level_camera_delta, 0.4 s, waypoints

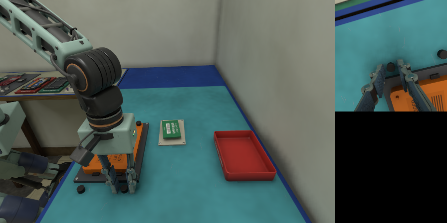R -123 379 300, 1 100 -1, -100 1 2, 28. Base. Camera 400, -2 52 86, 100 4 0

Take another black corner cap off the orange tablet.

R501471507500500500504
